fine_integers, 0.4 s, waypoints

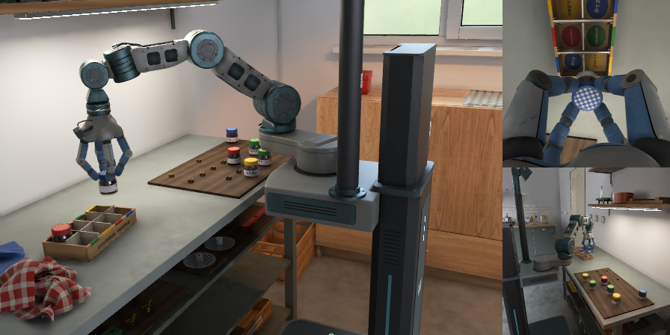R 557 307 143, 0 0 -100, 82 -58 0, 38, tips 0 -28 157, 30 0 157, 0 29 157, -27 0 156. Base. Camera -393 1319 592, 43 -84 -32, -90 -44 -3
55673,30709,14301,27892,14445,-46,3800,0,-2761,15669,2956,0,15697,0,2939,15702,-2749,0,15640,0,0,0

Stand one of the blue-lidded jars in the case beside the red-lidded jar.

55674,44237,13382,27826,14575,-30,2327,0,-1381,15099,651,100,14597,-100,739,14703,-849,100,14840,3,0,2
